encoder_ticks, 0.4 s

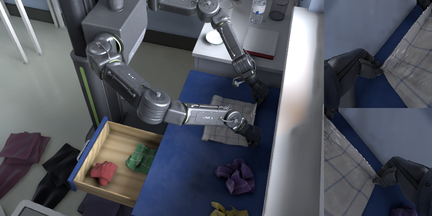R joints 88 35 -113 70 72 -30 37, 683 -205 134, 7 2 -100, 97 24 7, 0, tips 13 34 105, 15 42 105, 5 40 107, -11 38 103, -23 40 91. L joints 89 8 -117 60 65 -37 60, 683 7 134, 7 -1 -100, -97 24 -7, 0, tips 13 -38 104, 21 -42 106, 2 -38 106, -10 -38 102, -23 -40 92. Torso joints 565. Base. Camera 606 -992 1217, -23 60 -77, 95 32 -3
3053,2450,763,2841,2864,1705,2472,0,13,34,105,15,42,105,5,40,107,-11,38,103,-23,40,91,3062,2142,717,2726,2784,1622,2731,0,13,-38,104,21,-42,106,2,-38,106,-10,-38,102,-23,-40,92,565,0,0,2048

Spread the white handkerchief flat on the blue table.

3120,2486,760,2902,2894,1674,2469,0,15,56,95,17,30,101,4,32,102,-11,39,102,-23,40,91,3122,2168,737,2794,2794,1573,2736,0,15,-56,94,16,-30,101,4,-32,102,-10,-39,102,-23,-41,92,564,0,0,2048
